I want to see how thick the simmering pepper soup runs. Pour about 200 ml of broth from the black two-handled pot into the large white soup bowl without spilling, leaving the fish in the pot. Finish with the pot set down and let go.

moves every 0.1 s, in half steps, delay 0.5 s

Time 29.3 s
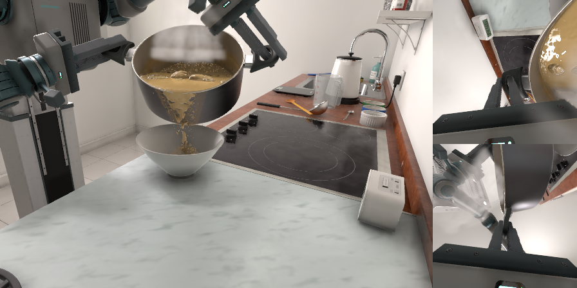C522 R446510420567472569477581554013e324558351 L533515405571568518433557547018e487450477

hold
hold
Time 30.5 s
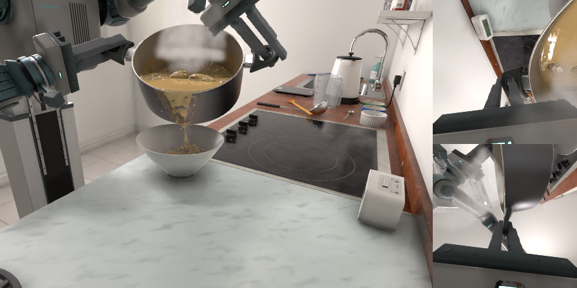C522 R445510420567472569477580555013e324558351 L533514405571568518433557547018e486450477

hold
hold
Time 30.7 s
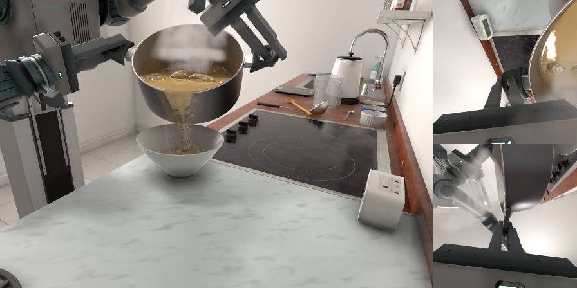C522 R445510420567472569477580555013e324558351 L533514405571568518433557547018e486450477

hold
hold
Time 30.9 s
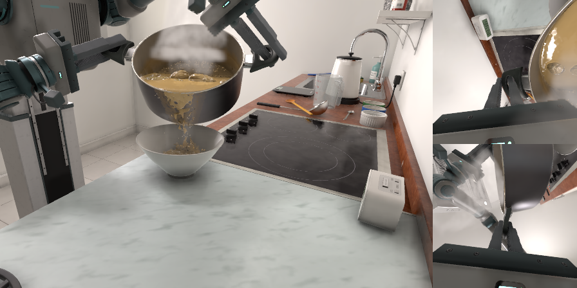C522 R445510420567472569477580555013e324558351 L533514405571568518433557547018e486450477

hold
hold
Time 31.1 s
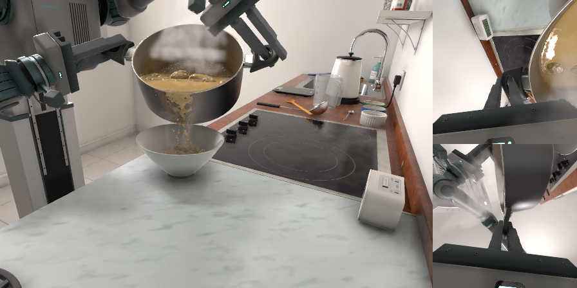C522 R445510420567472569477580555013e324558351 L533514405571568518433557547018e486450477

hold
hold
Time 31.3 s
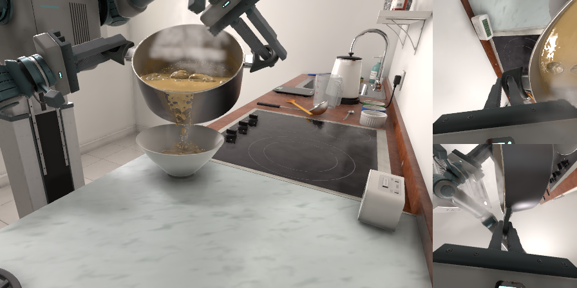C522 R445510420567472569477580555013e324558351 L533514405571568518433557547018e486450477

hold
hold
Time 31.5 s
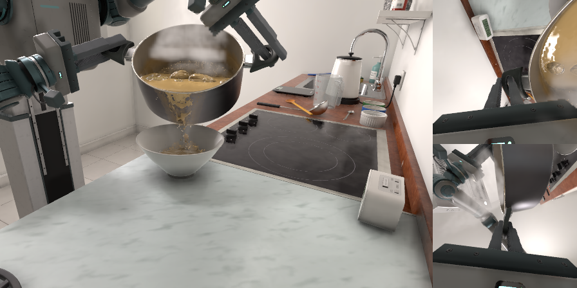C522 R445510420567472569477580555013e324558351 L533514405571568518433557547018e486450477

R500492503
hold
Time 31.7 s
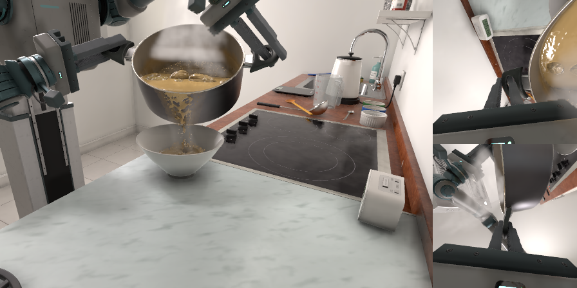C522 R445510420567472569477580555013e324558351 L533514405571568518433557547018e486450477

hold
R499494506
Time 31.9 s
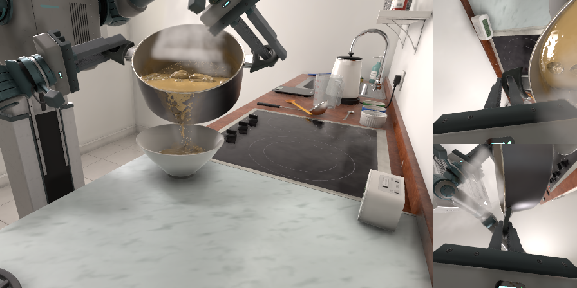C522 R445510420567472569477580555013e324558351 L533514405571568518433557547018e486450477

R501496507502502503500 L495492507497498500500e496500495
R500498510500502503500 L495492509494498499500e501500502
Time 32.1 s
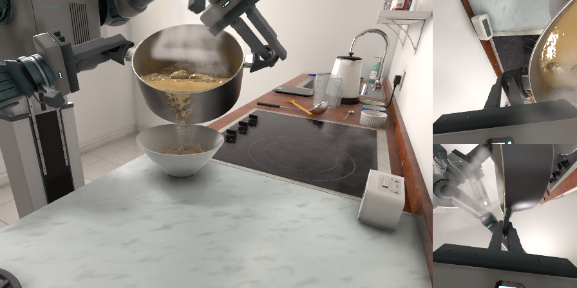C522 R445510420567472569477580555013e324558351 L533514405571568518433557547018e486450477

R499500511497502502500 L496492511492498499500e503496508
R500500513495502504500 L496494511490498500500e507498512
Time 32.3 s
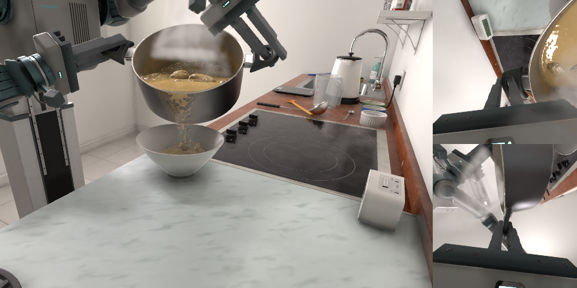C522 R445510420567472569477580555013e324558351 L533514405571568518433557547018e486450477

R500502513492502503500 L496496511487498500500e510500515
R500502513491502505500 L494498512486498501500e513502520
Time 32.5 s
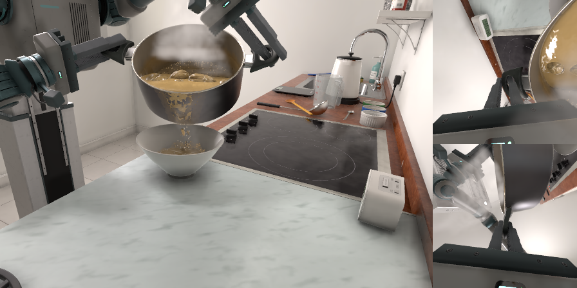C522 R445510420567472569477580555013e324558351 L533514405571568518433557547018e486450477

R500504513490500503500 L494498512486498501500e515504522
R500504513490502503500 L494498512486498501500e515504522
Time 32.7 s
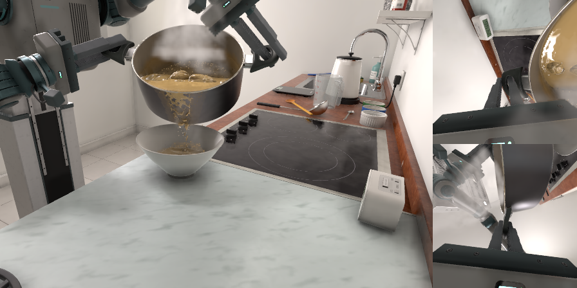C522 R445510420567473569477581554013e324557350 L533515405571569517433558546018e486450477

R500506513490502503500 L494498512486498501500e515504522
R500506513490502503500 L494498512484498502500e515504522
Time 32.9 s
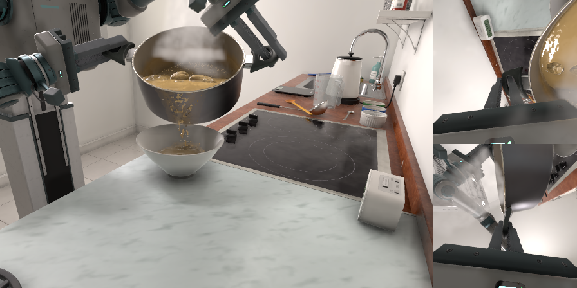C522 R446510421567475570477582552013e324556349 L533515405571569515433559545018e487449479

R499504511491502505500 L494498512486498501500e512502521
R499504511492502503500 L495500509487498503500e510504520
